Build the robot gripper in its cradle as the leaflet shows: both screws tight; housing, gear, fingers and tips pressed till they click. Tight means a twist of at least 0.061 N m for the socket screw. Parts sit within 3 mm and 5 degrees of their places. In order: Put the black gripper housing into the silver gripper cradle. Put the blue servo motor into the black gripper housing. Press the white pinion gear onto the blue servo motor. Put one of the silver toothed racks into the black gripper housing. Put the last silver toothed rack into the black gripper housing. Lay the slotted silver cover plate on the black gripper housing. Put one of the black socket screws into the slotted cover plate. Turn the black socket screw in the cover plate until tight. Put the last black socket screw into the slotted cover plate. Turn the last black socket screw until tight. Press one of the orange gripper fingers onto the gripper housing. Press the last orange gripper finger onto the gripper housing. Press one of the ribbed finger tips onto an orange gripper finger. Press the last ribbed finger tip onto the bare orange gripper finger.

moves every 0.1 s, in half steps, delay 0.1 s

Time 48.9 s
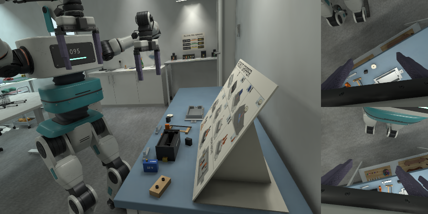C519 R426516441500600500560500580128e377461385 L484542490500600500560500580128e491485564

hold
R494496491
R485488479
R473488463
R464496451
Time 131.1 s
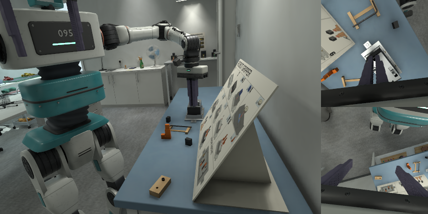C519 R435501372500600500563500578128e381450322 L531573456500600500435500576007e506488524

L500502500500616500500
L500502500500614500500
L500502500500614500500
L500502500500614500500
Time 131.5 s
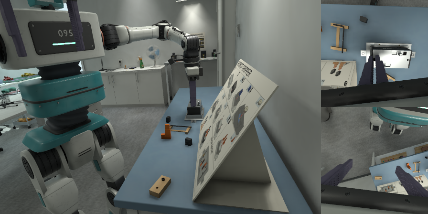C519 R435501372500600500563500578128e381450322 L531573456500600500517500598007e506488525

L500502500500614500500e500496498
L500502500500616500500
L500502500500616500500
L500502500500614500500
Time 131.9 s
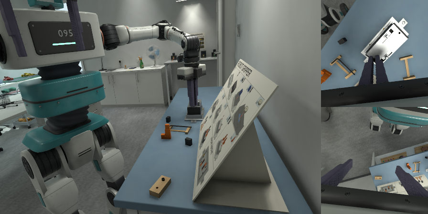C519 R435501372500600500563500578128e381450322 L531573456500600500587500550007e506487525

L500502500500614500500
L500502500500614502500e501492496
L500502500500614502500
L500502500500616500500
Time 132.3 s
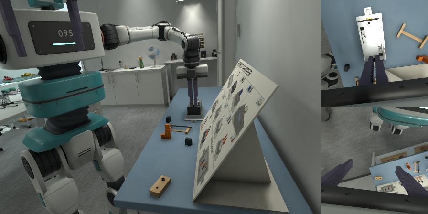C519 R435501372500600500563500578128e381450322 L531573456500600500594500465007e506487525

L500502500500616500500
L500502500500614500500
L500502500500614500500
L500502500500614500500e500494498
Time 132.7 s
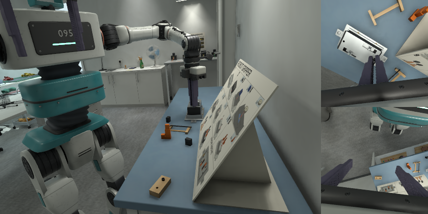C519 R435501372500600500563500578128e381450322 L532573456500600500533500406007e506488524

L500502500500614500500
L500502500500614500500
L500502500500614500500
L500502500500608500500
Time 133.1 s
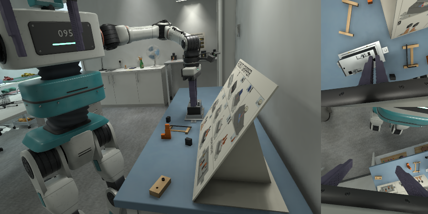C519 R435501372500600500563500578128e381450322 L531573456500600500440500420007e506487524

L500502500500566500500
L500502500500522500500
hold
hold
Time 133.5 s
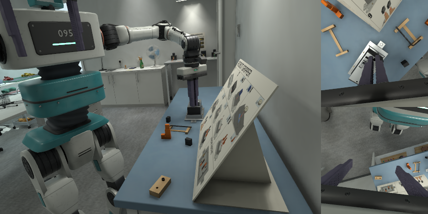C519 R435501372500600500563500578128e381450322 L531573456500600500413500450007e506488524

L500502502500498500510
L499502502500490500507
L499502502500448502500
L499502502500406502500e501492496
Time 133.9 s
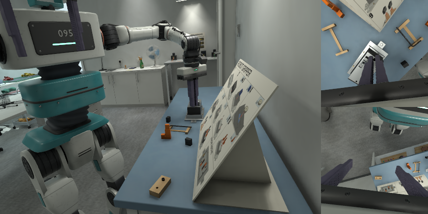C519 R435501372500600500563500578128e381450322 L531573456500600500417500444014e506488525

L500500500500388500500
L501498498500384498500
L500500500500382500500
L500500500500384500500
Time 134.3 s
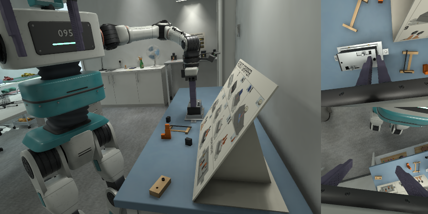C519 R435501372500600500563500578128e381450322 L531573456500600500488500401014e506487524

L500500500500384500500
L500500500500384500500e500496498
L500500500500384500500
L501500498500384500500
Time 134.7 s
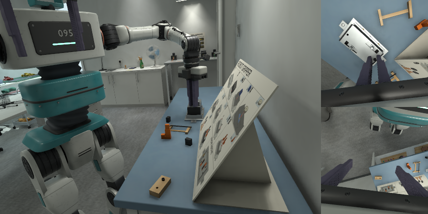C519 R435501372500600500563500578128e381450322 L531573456500600500577500436014e506487525

L500502500500384502500
L500500500500384500500
L500500500500384500500e498494500
L500500500500384500500
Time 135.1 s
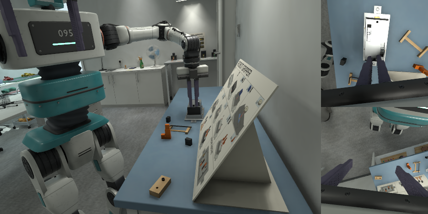C519 R435501372500600500563500578128e381450322 L531573456500600500600500508014e506488525

L500500500500384500500
L498502500500384502500
L500500500500384502500
L502500500500384500500
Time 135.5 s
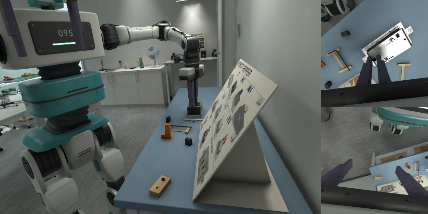C519 R435501372500600500563500578128e381450322 L531573456500600500557500582014e506488525

L500500500500384500500e498496500
L498500500500384500500
L500500500500384500500
L500502500500384500500
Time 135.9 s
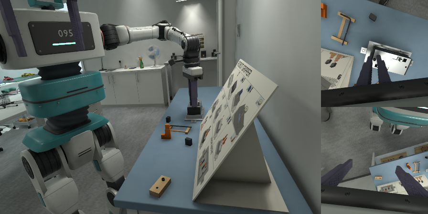C519 R435501372500600500563500578128e381450322 L531573456500600500472500596014e506488525

L500500500500384500500e500494498
L500500500500384500500
L500500500500384500500
L500502500500392500500
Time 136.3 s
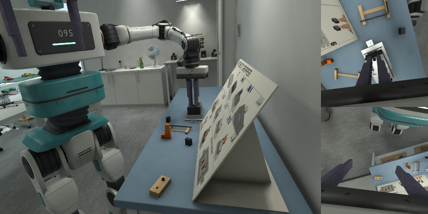C519 R435501372500600500563500578128e381450322 L531573456500600500408500539014e506487524

L500500500500432500500
hold
hold
hold
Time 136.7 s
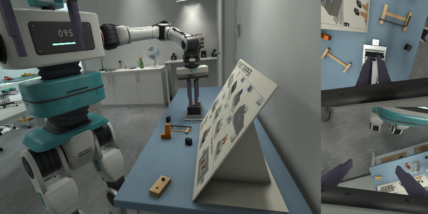C519 R435501372500600500563500578128e381450322 L531573456500600500400500499014e506488524

hold
L500500500500502500486
L500500500500512500500
L500500500500552500500
L500500500500594500500
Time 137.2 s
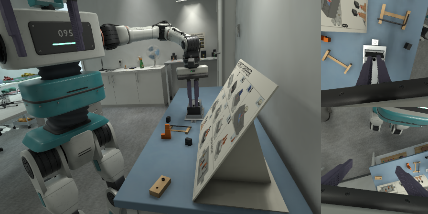C519 R435501372500600500563500578128e381450322 L531573456500600500401500517007e506488524

L500500500500612500500e500496498
L500500500500614500500
L500500500500616500500
L500500500500616500500
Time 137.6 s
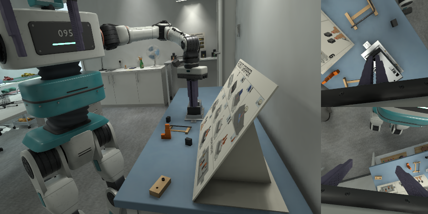C519 R435501372500600500563500578128e381450322 L531573456501600500449501586007e506488525

L500500500500616500500e500496498
L500500500500616500500
L500500500500616500500
L500500500500616500500
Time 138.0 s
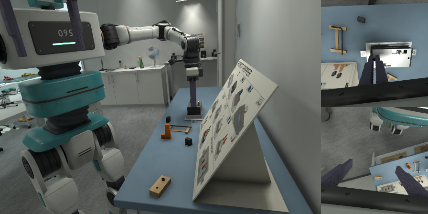C519 R435501372500600500563500578128e381450322 L531573456500600499524501597007e506488525

L500500500500616500500
L500500500500616500500e500494498
L500500500500616500500
L500500500500616500500
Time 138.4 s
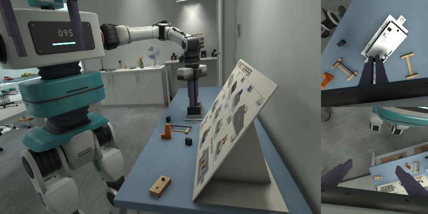C519 R435501372500600500563500578128e381450322 L531573456500600499590501543007e506488525

L500500500500616500500
L500500500500616500500
L500500500500616500500e500492498
L500500500500616500500
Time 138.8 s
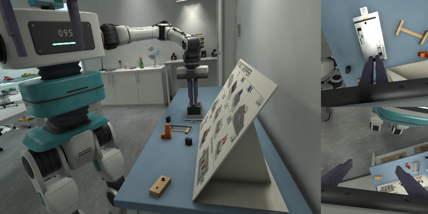C519 R435501372500600500563500578128e381450322 L531574456499600500590501457007e506488524

L500500500500616500500
L500500500500616500500
L500500500500616500500
L500500500500616500500
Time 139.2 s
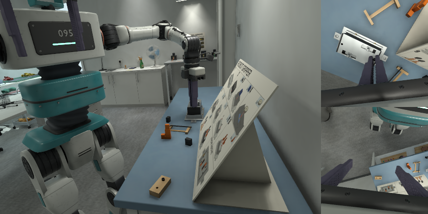C519 R435501372500600500563500578128e381450322 L531574456500600500524501403007e507487524

L500500500500616500500e500494498
L500500500500616500500
L500500500500616500500
L500500500500606500500
